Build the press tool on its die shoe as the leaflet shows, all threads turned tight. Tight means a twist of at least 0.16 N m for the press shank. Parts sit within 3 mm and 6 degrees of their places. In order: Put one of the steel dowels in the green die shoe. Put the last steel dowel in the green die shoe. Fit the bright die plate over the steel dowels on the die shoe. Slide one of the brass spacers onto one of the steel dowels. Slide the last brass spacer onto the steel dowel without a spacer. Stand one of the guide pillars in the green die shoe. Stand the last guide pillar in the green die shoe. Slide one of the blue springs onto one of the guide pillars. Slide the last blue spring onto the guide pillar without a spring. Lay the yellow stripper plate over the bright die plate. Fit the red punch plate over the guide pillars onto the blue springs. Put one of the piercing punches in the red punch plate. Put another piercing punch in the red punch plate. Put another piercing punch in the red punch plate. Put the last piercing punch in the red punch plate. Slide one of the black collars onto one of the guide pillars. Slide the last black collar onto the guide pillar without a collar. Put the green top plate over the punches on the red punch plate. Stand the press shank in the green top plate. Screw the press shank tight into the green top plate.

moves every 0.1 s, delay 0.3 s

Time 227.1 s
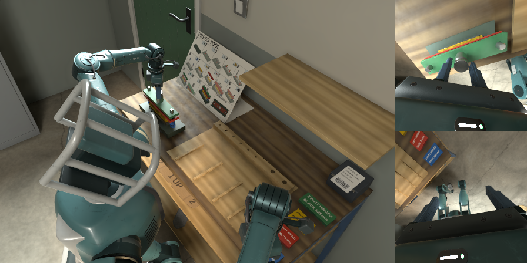C545 R534683331500600500514500401110e501641264 L457725533501600501514501401041e403655483

L500500500499522500500
L500500500499540500500
L500500500500551500500
L500500500500557499500e493512502
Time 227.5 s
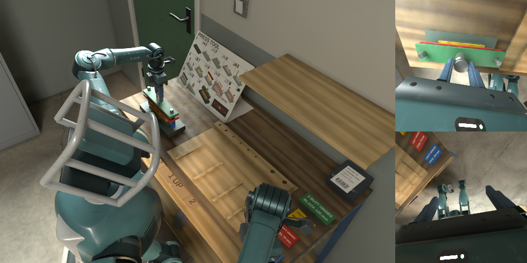C545 R534683330500600500514500401110e501641264 L457725533501600501545500411031e404654482

L500500500499557500500
L500500500500557500500
L500500500500557500500
L500500500500558500500e496511502
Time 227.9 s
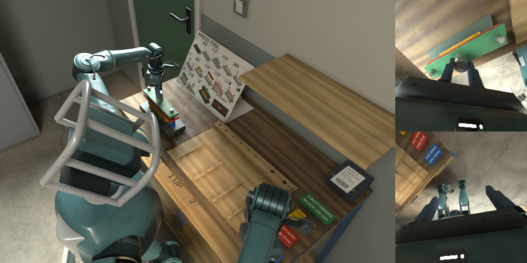C545 R534683331500600500514500401110e501641264 L457725534501600501479501402031e402657483

L500500500500558501500
L500500500500557501500
L500500499500557500500
L500500499500557500500e497509501
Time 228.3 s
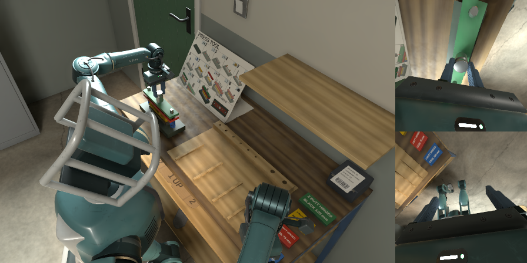C545 R534683330500600500514500401110e501641264 L457725534501600500414501450031e401661484

L500500500500557500500
L500500500500557501500
L500500500500557501500
L500500500500557500500e498508501
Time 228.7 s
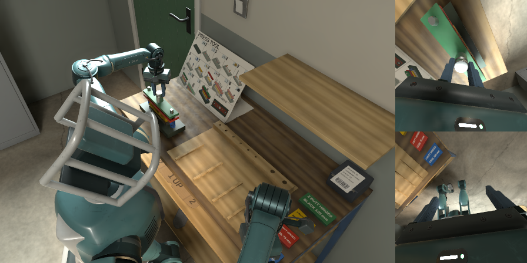C545 R534683331500600500514500401110e501641264 L457726534502600500405501530031e400664484

L500500500500558500500
L500500500501557500500
L500500500501557500500
L500500500500557500500e499506501
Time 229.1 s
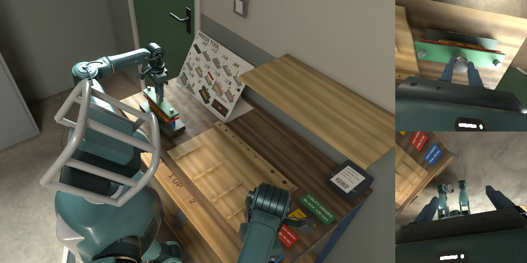C545 R534683330500600500514500401110e501641264 L457726534501600500457501590031e399667485

L500500500500557500500
L500500500500557500500
L500500500500558500500e498506500
L500500500500557500500
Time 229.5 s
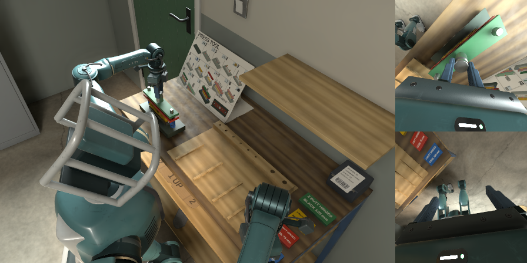C545 R534683330500600500514500401110e501641264 L457726533501600500538500592031e399669485

L500500500500556500500
L500500500500551500500
L500500500500544500500e499504500
L500500500500535500500
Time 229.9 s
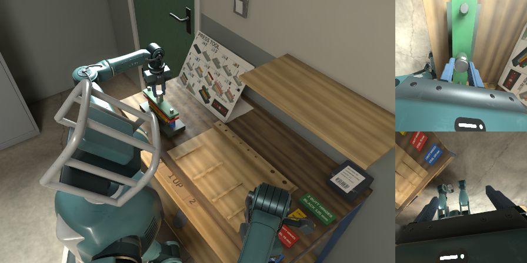C545 R534683331500600500514500401110e501640264 L457726533501600500594499534031e399672486

L500500500500527500500
L500500500500515500500
L500500500500506500500
hold
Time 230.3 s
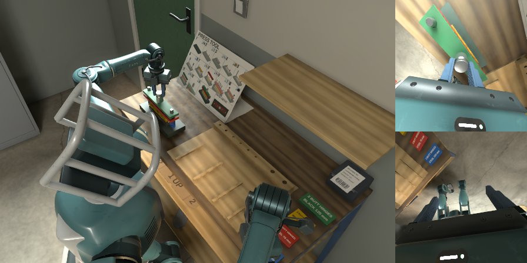C545 R534683330500600500514500401110e501641264 L457726533501600500596499471031e399673486

hold
L500500500500486500510
L500500500500471500500
L500500500500458500500e500500500
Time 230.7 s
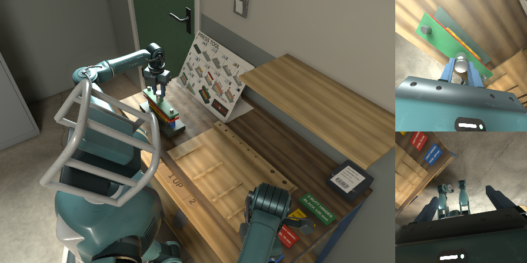C545 R534683330500600500514500401110e501641264 L457726533501600500590500457031e399673486

L500500500500449500500
L500500500500444500500
L500500500500442500500
L500500500500442499500e499498499
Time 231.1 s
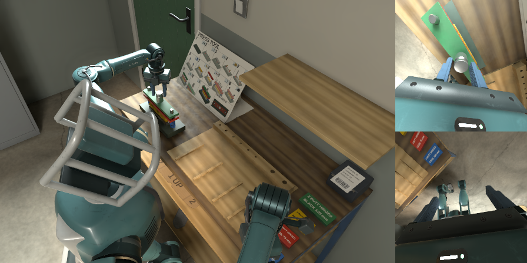C545 R534683330500600500514500401110e501641264 L457726533501600500600499492041e399672486

L500500500500443500500
L500500500500443500500
L500500500501443500500e500495499
L500500500501443500500
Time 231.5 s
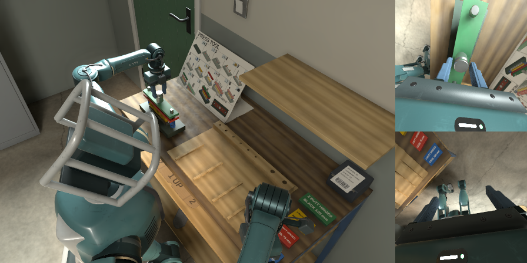C545 R534683330500600500514500401110e501641264 L457726533501600500573499568041e399670486

L500500500500443500500
L500500500500443500500e501495499
L500500500500443500500
L500500500500443500500
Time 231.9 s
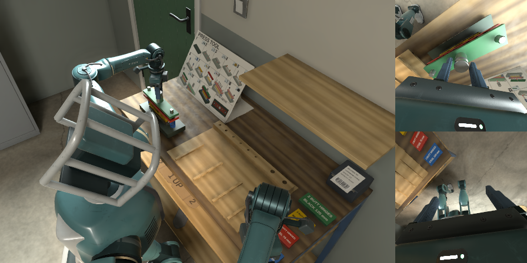C545 R534683330500600500514500401110e501640264 L457726533501600501500499600041e399668485

L500500500500443500500e501495499
L500500500500443500500
L500500500500443500500
L500500500500442500500e502493499
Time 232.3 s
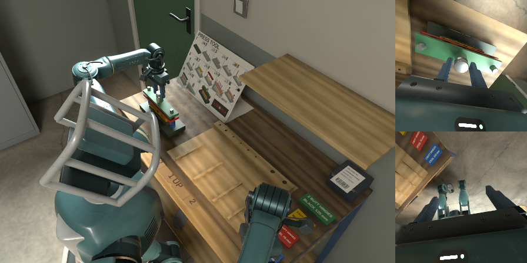C545 R534683330500600500514500401110e501641264 L457726533501600500426500567041e400666485

L500499500500443500500
L499499500500443500500
L499500500500443500500e501493498
L500500500500443500500
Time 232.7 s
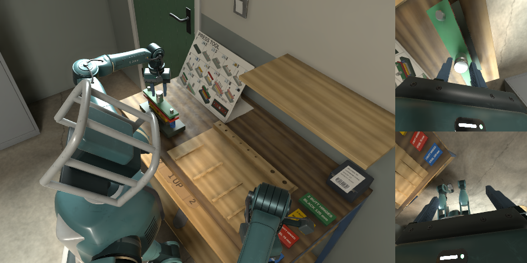C545 R534683330500600500514500401110e501641264 L457726533501600500400501490041e401663484

L500501500500443500500
L500500500500443500500e504490498
L500500500500444500500
L500499500500449500500e503494499
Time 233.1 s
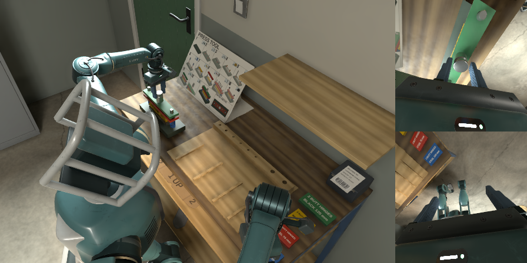C545 R534683330500600500514500401110e501640264 L457726533501600500440501420041e401660484

L500500500500456500500
L500500500500465500500
L500500500500475500479
L500500500500498500500
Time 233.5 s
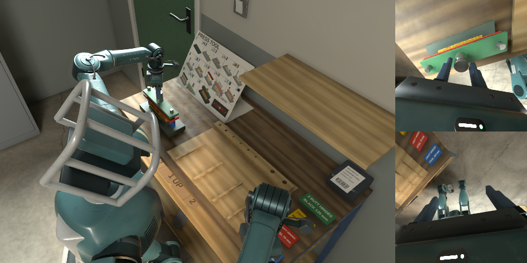C545 R534683330500600500514500401110e501641264 L457726533501600500514500401041e403656483

L500500500500521500500
L500501500500541500500
L500501500500552500500e495512503
L500501500500556500500
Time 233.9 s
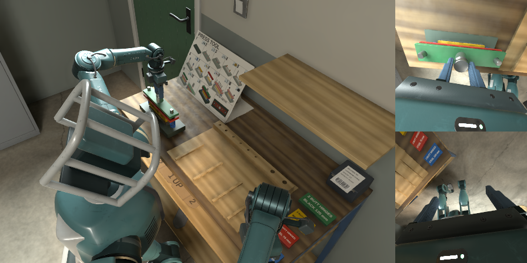C545 R534683330500600500514500401110e501641264 L457726533501600500545500411031e404654483

L500501500500557500500
L500501500500557500500e496510502
L500501500500558500500
L500501500500557500500
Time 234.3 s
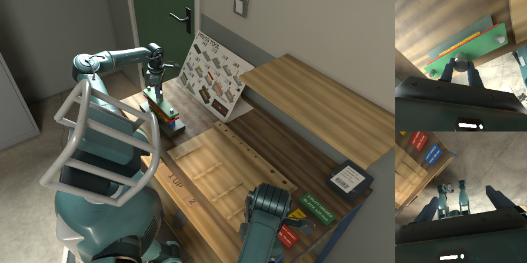C545 R534683331500600500514500401110e501640264 L457726534501600500479501402030e402658483

L500501499500557500500e498509502
L500501499500557500500
L500501499500557500500
L500501499500557500500e498509502
